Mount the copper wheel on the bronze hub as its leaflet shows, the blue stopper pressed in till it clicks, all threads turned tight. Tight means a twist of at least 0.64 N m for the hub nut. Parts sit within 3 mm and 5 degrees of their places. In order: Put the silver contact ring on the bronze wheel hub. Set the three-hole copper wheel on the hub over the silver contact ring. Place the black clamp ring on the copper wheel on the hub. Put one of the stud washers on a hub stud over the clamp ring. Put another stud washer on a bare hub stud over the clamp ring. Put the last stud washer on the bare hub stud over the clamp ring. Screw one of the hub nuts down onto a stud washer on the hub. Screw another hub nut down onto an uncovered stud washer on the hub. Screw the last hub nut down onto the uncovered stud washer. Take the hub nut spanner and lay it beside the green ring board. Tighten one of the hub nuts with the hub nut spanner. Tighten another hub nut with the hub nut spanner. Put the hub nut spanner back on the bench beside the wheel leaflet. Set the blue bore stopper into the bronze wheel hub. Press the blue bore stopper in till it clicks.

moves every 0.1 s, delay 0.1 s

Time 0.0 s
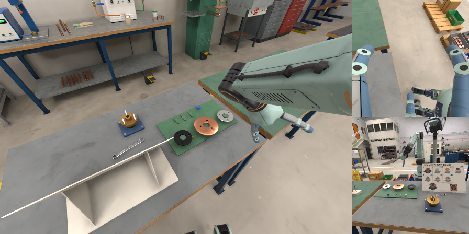C547 R585593326574567506489521403142t500418647i571541647m429541647e551509247

hold
R500497500
R500489501e500490500
R500480501e500480500
R500476502501500500500e500475500
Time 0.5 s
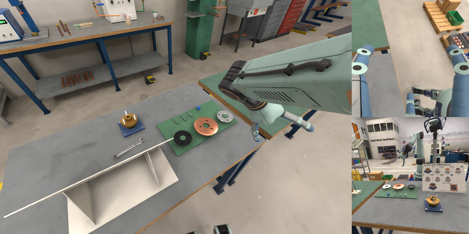C547 R585592327574567507489521403142t500418647i571541647m429541647e551509248

R500478502e500476501
R500482500e500477503
R500491498499500500500e499482505
hold
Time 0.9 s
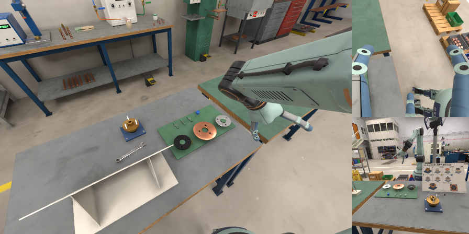C547 R585593327574567507489522403142t500418647i571541647m429541647e551509249

R500502499
hold
hold
hold
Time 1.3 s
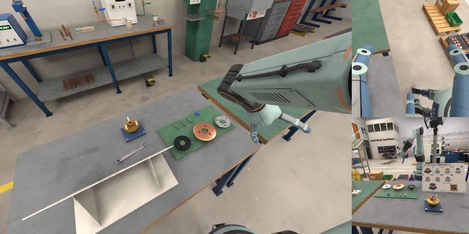C547 R585594327574567507489521403142t500418647i571541647m429541647e551509250

B501500503
B506499514
B512497530
B518496546
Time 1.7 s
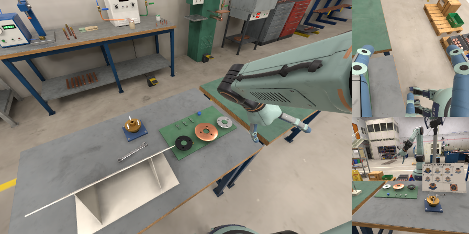C547 R585594327574567507489521403142t500418647i571541647m429541647e551509250

B522496558
B525495566
B526495567
B526495566
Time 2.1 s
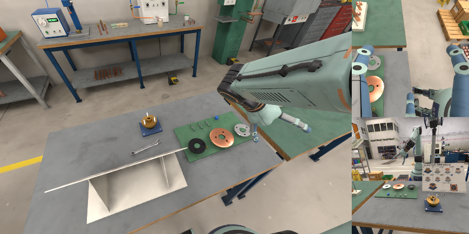C547 R585594327574567507489521403142t500418647i571541647m429541647e551509249

B523496560
B518497549
B513498536
B507498519
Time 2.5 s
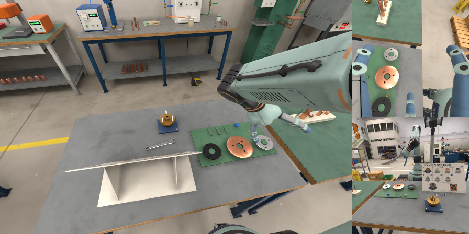C547 R585594327574567506489521403142t500418647i571541647m429541647e551509249

hold
hold
hold
hold
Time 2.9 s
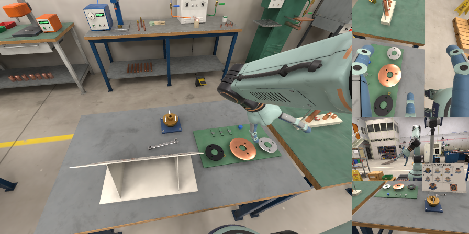C547 R585594327574567507489521403142t500418647i571541647m429541647e551509249

hold
hold
hold
hold
R489499504499502503500
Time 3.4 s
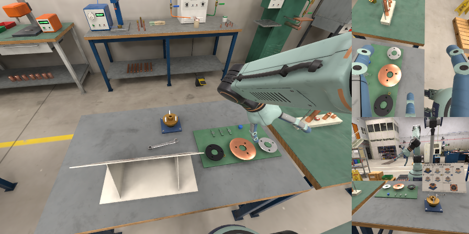C547 R585594327574567507489521403142t500418647i571541647m429541647e551509249

R476498508498503506500
R463498512497505509500
R455497515497507511500
R450497517496508512500
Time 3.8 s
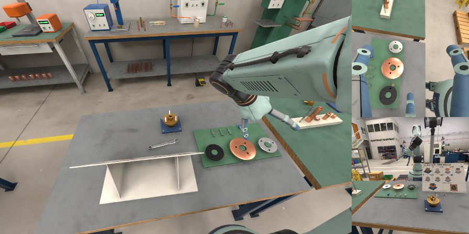C547 R572593331567575500482517403142t500418647i571541647m429541647e549510256

R448497517495509512500
R447498517495509512500
R446498518495509513500
R447497518495509513500
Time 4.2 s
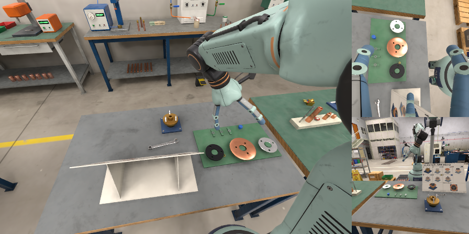C547 R549592338552584487467506406142t500418647i571541647m429541647e543513270

R447497517494509512500
R448498517494509511500
R447498518493510511500
R448498518493510511500
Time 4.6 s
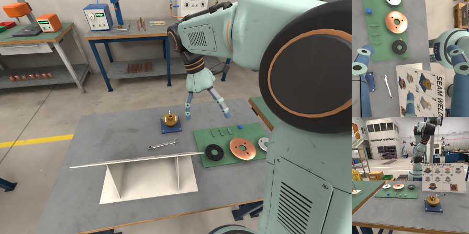C547 R525591345535590474455491411142t500418647i571541647m429541647e536521285

R447498517493510511500
R450498516493509511500
R453499516493509510500
R463500513494507508500
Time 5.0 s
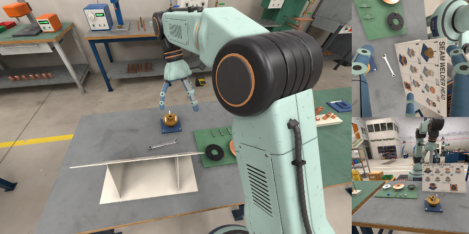C547 R502589352516590461446475420142t500418647i571541647m429541647e527533299

R473500509495505506500
R486499504497503503500
hold
hold
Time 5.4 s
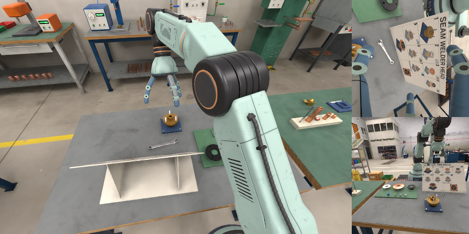C547 R492589355508589454443466425142t500418647i571541647m429541647e524539305

hold
R500507505503508497500
R500514511505517493500
R500521516508525490500
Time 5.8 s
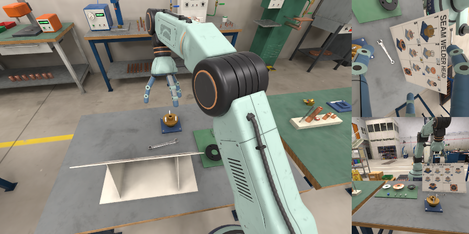C547 R492591356507590456436470429142t500418647i571541647m429541647e524540305

R500527520510532487500
R501531522511537487500
R501532524512539488500
R501531524512541489500
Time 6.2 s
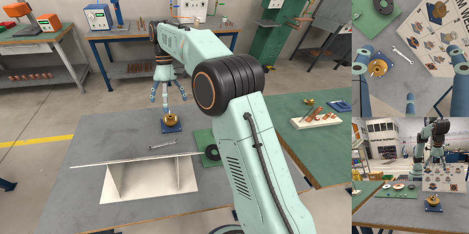C547 R492604365505594467406493467142t500418647i571541647m429541647e524542307

R500532524512542490500
R500533524512542491500
R500532524511541493500
R500532524511542495500
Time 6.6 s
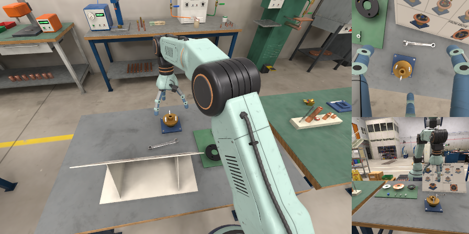C547 R492618376503598480405509529142t500418647i571541647m429541647e524545310

R501532523511542496500
R501530522510540497500
R500528520509537499500
R500522516507529500500
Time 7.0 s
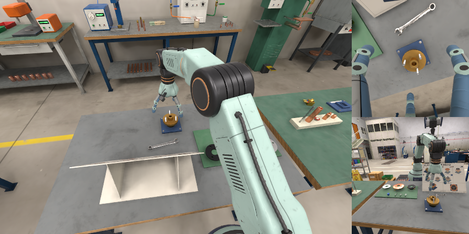C547 R492632387501600493440506580142t500418647i571541647m429541647e524549313

R501515512506520501500
R501508506503511501500
hold
hold
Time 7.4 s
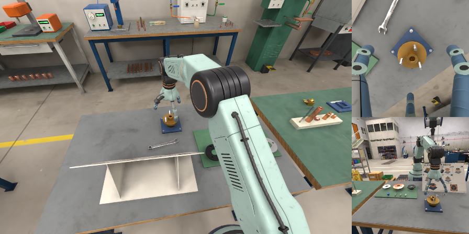C547 R493638391500600499463500593142t500418647i571541647m429541647e524550314

hold
hold
hold
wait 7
R510500497502500499500t500512500i490494500m510494500
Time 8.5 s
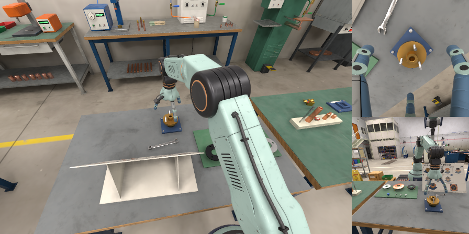C547 R493637391499600500463500593142t500418647i571541647m429541647e524550314

R523499493505500499500
R537498488507500500500t500511500i491495500m509495500
R546497485508500500500t500507499i491495499m509495499
R551497484509500499500t500506500i491495500m509495500
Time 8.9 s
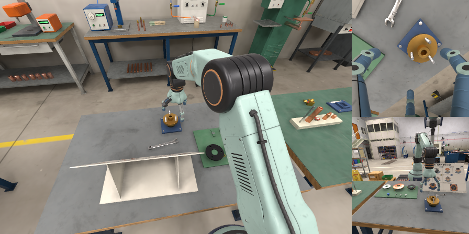C547 R507637387500600509463491593120t500432647i559534647m441534647e532538306

R553498484510500499500t500505500i497498500m503498500
R553498483510500499500t500506500i496498500m504498500
R553497483509500499500t500499500i494497500m506497500
R552498484507500499500t500511501i477487499m523487499
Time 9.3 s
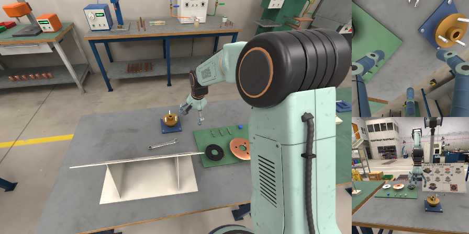C547 R528636381501597523463479590107t500438647i553531647m447531647e540528297

R553499484506500499500t500502500i499500500m501500500
R553500484505500499500t500512500i491494500m509494500
R553500484t500497499i511506500m489506500
R553501485
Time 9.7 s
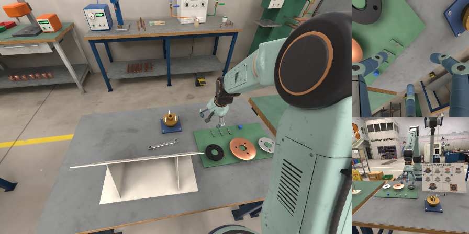C547 R554636373501595532463471588086t500446647i543525647m457525647e551520287

R553502485
R553503485497500500500
R553502485495500500500
R553503486492501499500
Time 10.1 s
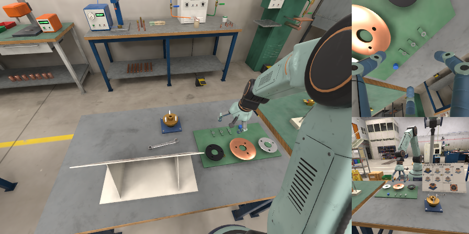C547 R577636367500596528463474589103t500440647i551530647m449530647e559520286

R553504486491501499500
R553505486490500500500
R553505485490500500500
R553505486490500500500
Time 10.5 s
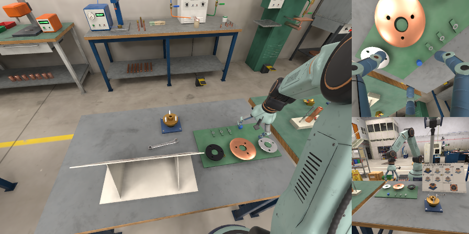C547 R600638360500599515463486592103t500440647i552530647m449530647e569524290

R552507486490500499500
R545516488491500499500
R537524490493501500500
R522526494496500499500
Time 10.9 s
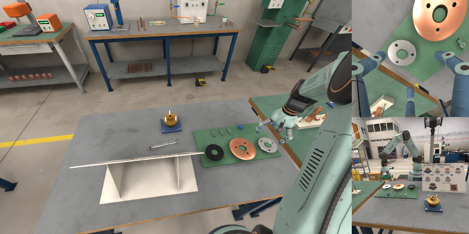C547 R620645354499600502463498593103t500440647i552530647m448530647e580531296

R509523497498500499500
R501514500
hold
R500500500
